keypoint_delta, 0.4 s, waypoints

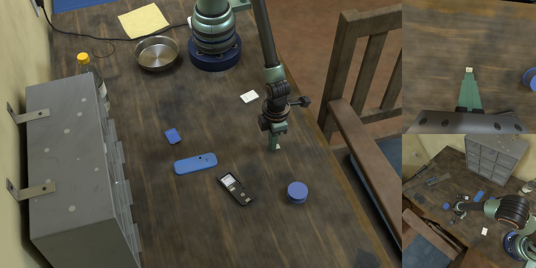R 129 1055 752, 0 100 0, 25 0 -97, 0. Camera 1067, -5 79 60, 100 7 0

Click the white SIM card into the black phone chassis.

R619501532498500505501500496
